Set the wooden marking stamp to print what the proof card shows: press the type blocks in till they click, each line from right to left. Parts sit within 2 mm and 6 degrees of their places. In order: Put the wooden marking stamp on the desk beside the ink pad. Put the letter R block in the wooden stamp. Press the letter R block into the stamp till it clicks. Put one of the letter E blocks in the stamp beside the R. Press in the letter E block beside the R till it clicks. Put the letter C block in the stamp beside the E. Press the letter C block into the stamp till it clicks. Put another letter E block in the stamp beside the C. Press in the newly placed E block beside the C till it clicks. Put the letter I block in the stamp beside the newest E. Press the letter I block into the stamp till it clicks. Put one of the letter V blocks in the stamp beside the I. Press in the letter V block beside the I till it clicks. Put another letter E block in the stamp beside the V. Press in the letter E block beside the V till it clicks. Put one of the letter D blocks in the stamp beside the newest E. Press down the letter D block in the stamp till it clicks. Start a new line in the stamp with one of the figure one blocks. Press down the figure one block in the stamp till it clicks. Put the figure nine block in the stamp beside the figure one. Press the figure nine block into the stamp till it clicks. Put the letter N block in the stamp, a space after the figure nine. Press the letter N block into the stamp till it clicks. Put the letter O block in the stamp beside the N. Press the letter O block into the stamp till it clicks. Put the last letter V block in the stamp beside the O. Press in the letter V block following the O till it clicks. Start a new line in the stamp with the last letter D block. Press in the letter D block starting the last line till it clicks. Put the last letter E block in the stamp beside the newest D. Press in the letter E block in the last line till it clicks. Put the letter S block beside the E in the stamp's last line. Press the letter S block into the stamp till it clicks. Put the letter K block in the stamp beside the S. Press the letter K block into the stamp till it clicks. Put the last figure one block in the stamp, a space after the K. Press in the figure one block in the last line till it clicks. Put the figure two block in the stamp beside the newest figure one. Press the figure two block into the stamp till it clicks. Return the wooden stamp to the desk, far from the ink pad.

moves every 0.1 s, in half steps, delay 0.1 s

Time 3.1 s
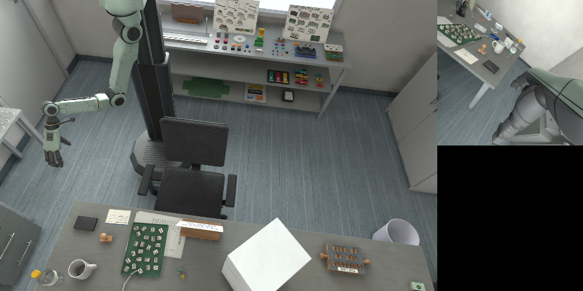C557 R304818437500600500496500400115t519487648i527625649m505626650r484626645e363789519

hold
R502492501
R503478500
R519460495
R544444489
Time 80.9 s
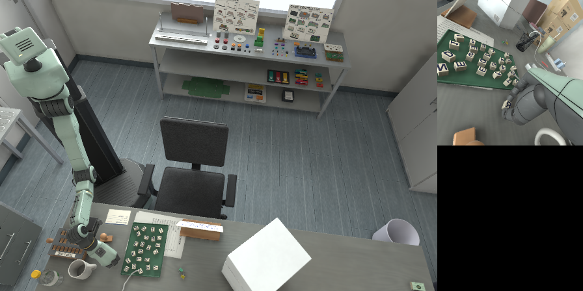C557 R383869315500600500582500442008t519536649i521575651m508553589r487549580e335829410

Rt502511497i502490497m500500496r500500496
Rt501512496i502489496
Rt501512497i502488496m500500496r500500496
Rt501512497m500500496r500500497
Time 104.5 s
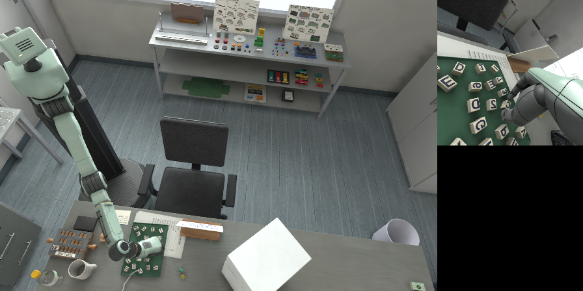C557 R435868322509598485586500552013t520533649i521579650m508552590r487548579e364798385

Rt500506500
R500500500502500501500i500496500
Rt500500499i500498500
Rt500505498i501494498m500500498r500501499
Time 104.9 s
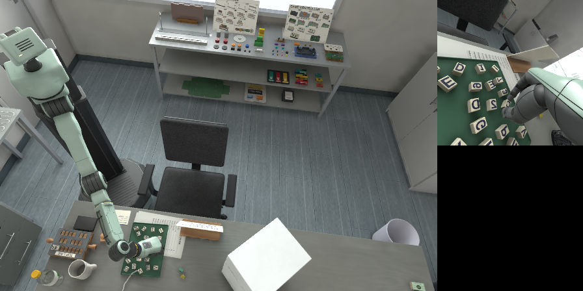C557 R435868322509598485586500552008t520537649i521576650m508552590r487548579e364797384

Rt501510497i502490497m500499496r500500496
Rt501512497i502489497
Rm500500496r500500496
Ri501489497m500500496r500500497
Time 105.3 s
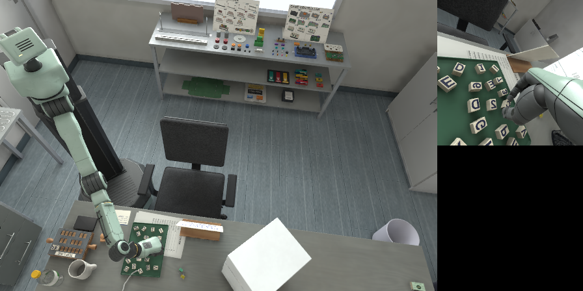C557 R435868322509598485586500552006t520539648i521575650m508552586r487548575e364797385

R500498500m500500496r500500497
R499486502m500500496r500501497
R496472499500502500500m500500496r500501497
R486460499500508500500
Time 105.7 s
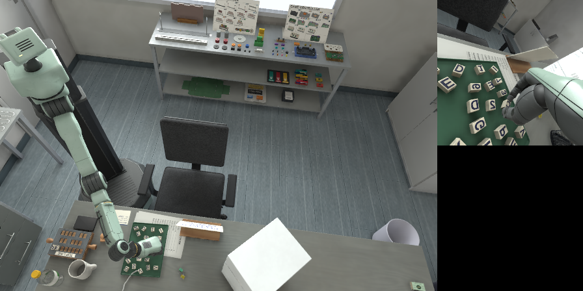C557 R434865322509598485586500551006t520538648i521575650m508552580r487549571e364798385

R474454500500514500500m500500496r500501497
R465456502500518500500
R453462501500526500500
R445470502500532500500m500502499r500502499
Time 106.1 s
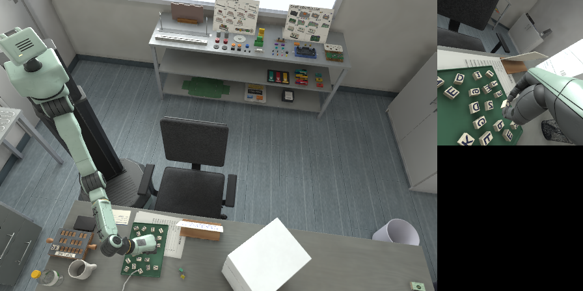C557 R429856322507598484591500541006t520538648i521575650m508552577r487550569e359805389

R441472504502532501500
R432474502502536501500
R420476500500544500500
R409480501500550500500
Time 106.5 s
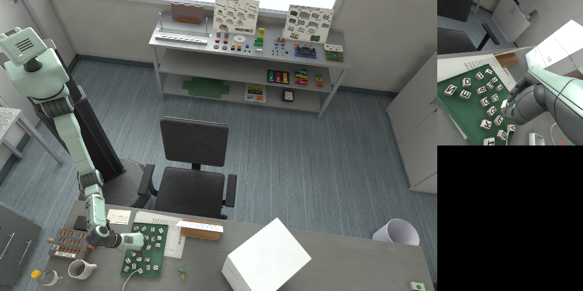C557 R412849323502598482599500510007t520538648i521575650m508554576r487552568e348819400

R396482501502558501500
R386484501500564503500
R381488502500566503500
R378492502500568503500
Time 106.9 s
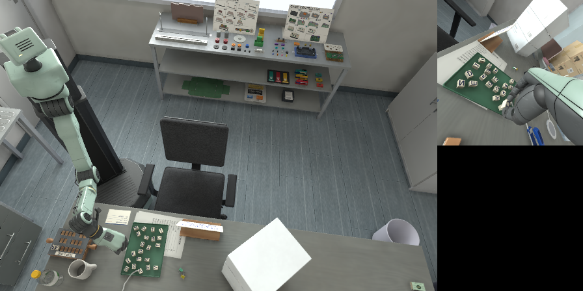C557 R387845323494598483594500465007t520538648i521575650m508554576r487552568e338829411

R376494501500568503500
R378498499500568503500
R378502499500568503500
R378506499500568503500
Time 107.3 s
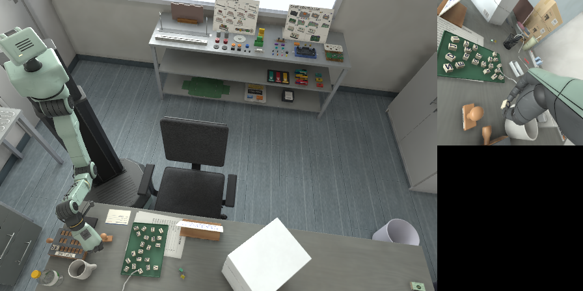C557 R360844324487598489564500423007t520538648i521575650m508554576r487552568e330834421

R378510499500568503500
R378514499500568503500
R379520498500568503500
R384526497500564503500
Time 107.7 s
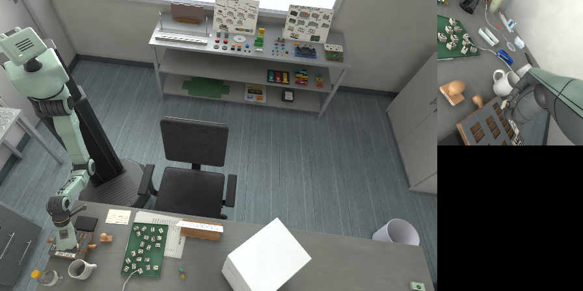C557 R333847324483599497518500402007t520538648i521575650m508554576r487552568e326836427

R400532500500554503500
R423534500500542503500
R452530500499526504500
R477526500499512504500
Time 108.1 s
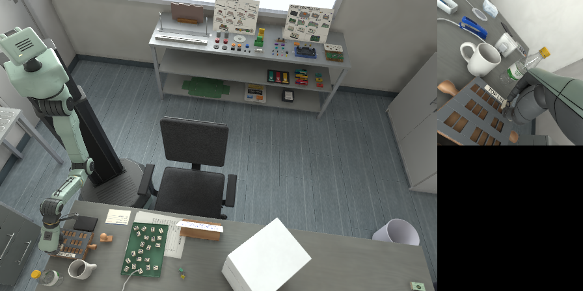C557 R316854324483598503486500401007t519538648i521575650m508554576r487552568e324837429

R493516499500504503500
Rt502512497
hold
hold
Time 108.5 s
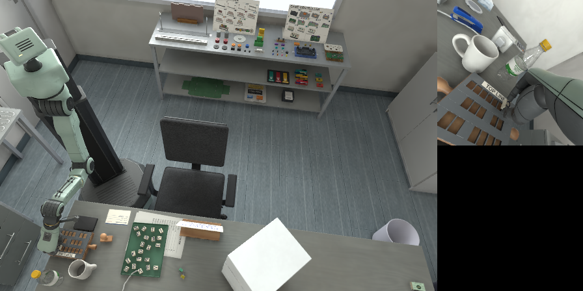C557 R315856324482598503484500401007t520539648i521575650m508554576r487552568e324837430

hold
R501508498500502500500
R504516498
R503520500
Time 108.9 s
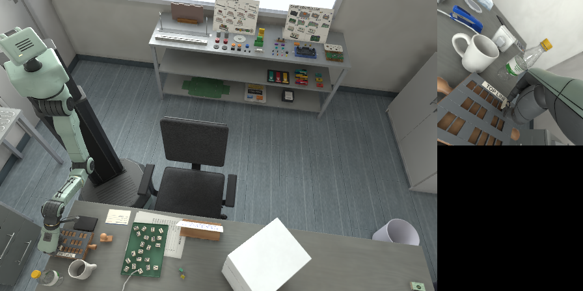C557 R316857324482598503483500401007t520539648i521575650m508554576r487552568e324837430

R501518498
R500512500
R500508500
hold
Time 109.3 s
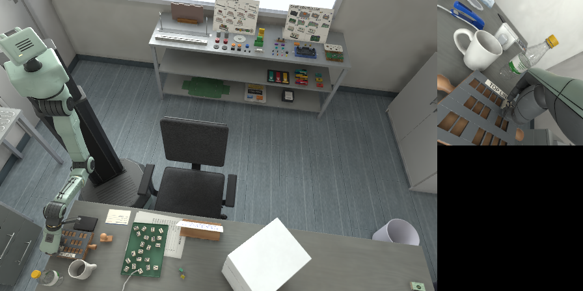C557 R316860324482598503483500401007t520539648i521575650m508554576r487552568e324838431

hold
hold
R500502500t501506499i501494499
Rt500501500i500499500
Rt500499500i500501500
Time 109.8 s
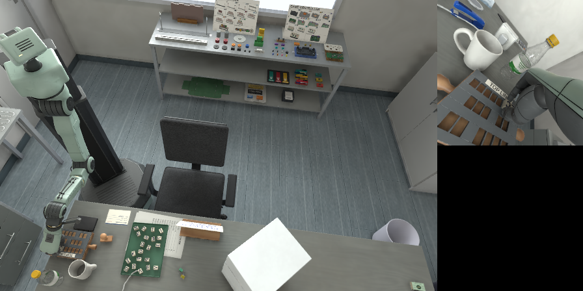C557 R316860324482598503483500401008t520538649i521575650m508554576r487552568e324838431

R500500500
Ri500501500
R500496500t500499500i499502500
R500488500t500498500i499503500
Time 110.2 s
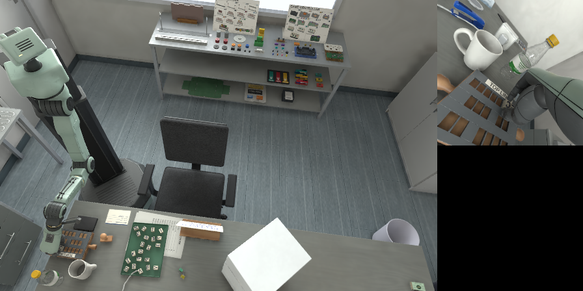C557 R316860324482598503483500401010t520536649i521576650m508554576r487552568e324838431

R500482500501500498500
R499480502503500493500t500498500i500501500m500499503r500499503
R498482506505500484500t500498500m500499504r500499506
R495490516509502476500m500499509r500499506
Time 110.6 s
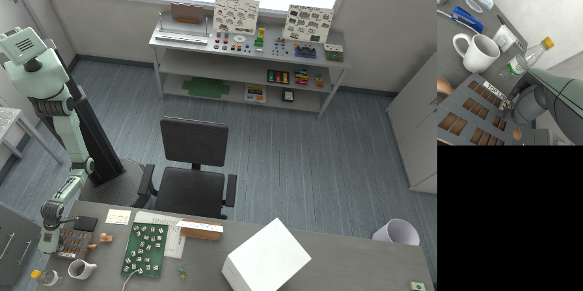C557 R316856324488599505483503401013t519534649i520579650m508553578r487551571e323837429

R496498525508502473500m500500506r500499506
R498502522505500481500m500500503r500498505
R500508516503500493500m500500503r500498505
R501514508504500498500
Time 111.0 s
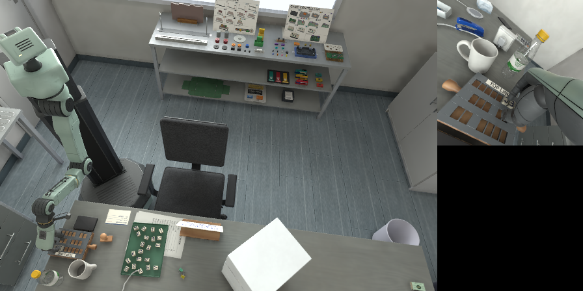C557 R316857329501600509484510402013t519533649i521579650m508553584r487549578e321837430

R499516504
R499520504506500499500i500501500m500500503
R501522506
R501522506
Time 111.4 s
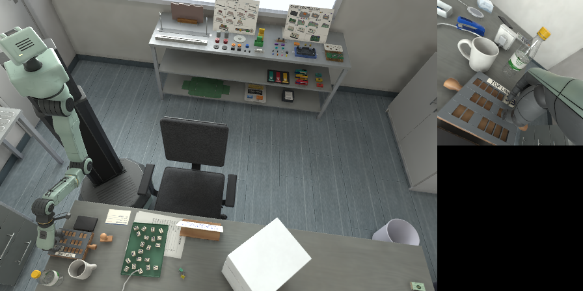C557 R316857329502599510484510402013t519533649i521579649m508552588r487548580e321837430

hold
Ri499501501
hold
R501520506
R501510506504500501500i499502501
R500498503502500501500
